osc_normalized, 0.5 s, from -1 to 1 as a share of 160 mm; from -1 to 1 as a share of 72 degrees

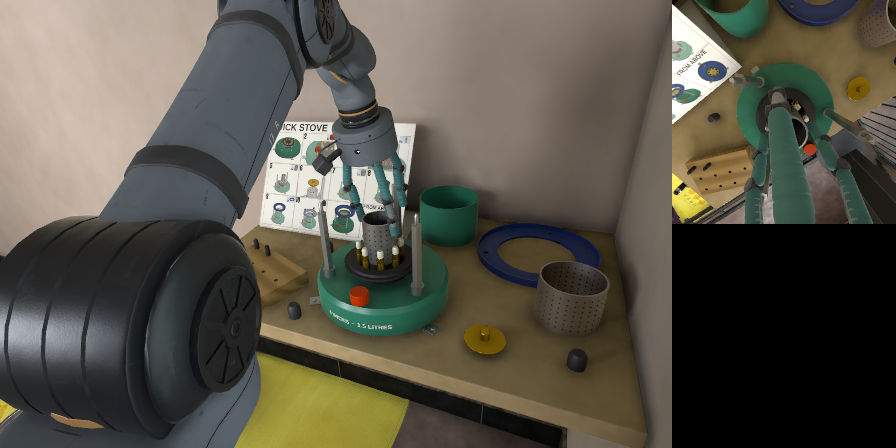R 753 115 174, 22 -8 -97, 12 -99 11, 83. Base. Camera 117 -145 523, 77 45 -46, 45 -89 -11

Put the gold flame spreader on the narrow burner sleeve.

[0.023, -0.143, 0.244, 0.007, 0.001, -0.042, 0.33, 0.000, 0.000, 0.000]
